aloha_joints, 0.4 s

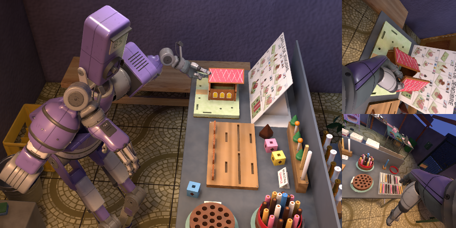R joints 148 62 -64 108 -86 110 -134, 417 -270 1284, 0 0 -100, 100 0 0, 96, tips 15 -12 123, 21 106 124, 4 106 125, -13 107 122. L joints -12 12 79 129 59 -66 126, 216 589 971, 98 18 -10, 18 -54 83, 2, tips 15 -36 125, 24 -54 125, 6 -53 125, -10 -43 55. Torso joints 413. Base. Camera 1019 -842 2171, -44 60 -66, 83 56 -3
[-0.206, 0.205, 1.385, 2.246, 1.034, -1.154, 2.205, 0.02, 0.015, -0.036, 0.125, 0.024, -0.054, 0.125, 0.006, -0.053, 0.125, -0.010, -0.043, 0.055, 2.584, 1.088, -1.113, 1.886, -1.509, 1.927, -2.343, 1.00, 0.015, -0.012, 0.123, 0.021, 0.106, 0.124, 0.004, 0.106, 0.125, -0.013, 0.107, 0.122, 0.413, 0.000, 0.000, 0.000]

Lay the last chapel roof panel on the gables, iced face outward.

[-0.201, 0.130, 1.370, 2.221, 1.034, -1.101, 2.143, 0.00, 0.017, -0.057, 0.117, 0.022, -0.044, 0.121, 0.005, -0.043, 0.120, -0.010, -0.042, 0.056, 2.584, 1.088, -1.113, 1.886, -1.509, 1.927, -2.344, 1.00, 0.015, -0.012, 0.123, 0.021, 0.106, 0.124, 0.004, 0.106, 0.125, -0.013, 0.107, 0.122, 0.413, 0.000, 0.000, 0.000]
